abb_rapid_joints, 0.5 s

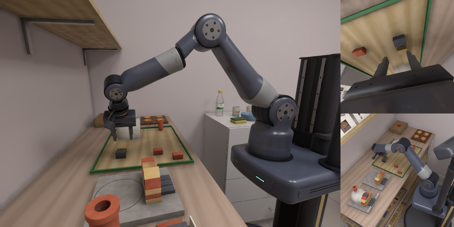R joints 10 51 63 -28 67 -83, 602 -188 100, -4 -43 -90, 100 -10 0, 52. Torso joints 516. Base. Camera 592 465 335, -27 -94 -22, -96 28 -1
MoveAbsJ [9.6,50.8,63.0,-27.7,66.9,-82.6], vmax, fine, tool0;
g_MoveTo 52.0;
Set_torso [516.5];
Set_base [0.0,0.0,0.0];

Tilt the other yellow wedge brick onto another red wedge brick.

MoveAbsJ [14.3,57.2,58.5,-28.4,63.3,-85.5], vmax, fine, tool0;
Set_base [0.1,-0.2,0.0];
